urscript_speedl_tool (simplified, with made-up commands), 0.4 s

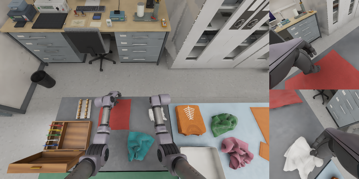R 184 882 221, 17 88 -44, -32 47 82, 0, tips 13 35 125, 21 49 125, 5 50 126, -12 43 55, -28 40 51. L -140 875 303, 28 96 -7, -22 -1 -98, 40, tips 15 -19 124, 23 -74 125, 5 -74 125, -11 -40 67, -27 -38 59. Base. Camera 1737, 0 91 41, 100 0 0

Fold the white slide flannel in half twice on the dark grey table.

right: speedl(in_tool([0.002, 0.074, 0.018, 0.16, 0.02, -0.01]), a=5)
right: rq_move(255)
right: set_thumb([0.000, 0.000, 0.000])
right: set_index([0.000, 0.000, 0.000])
right: set_middle([0.000, 0.000, 0.000])
right: set_ring([0.000, 0.000, 0.000])
right: set_little([0.000, 0.000, 0.000])
left: speedl(in_tool([0.000, 0.000, 0.000, 0.00, 0.00, 0.00]), a=5)
left: rq_move(150)
left: set_thumb([0.000, 0.000, 0.000])
left: set_index([0.000, 0.000, 0.000])
left: set_middle([0.000, 0.000, 0.000])
left: set_ring([0.000, 0.000, 0.000])
left: set_little([0.000, 0.000, 0.000])
set_base([0.000, 0.000, 0.000])
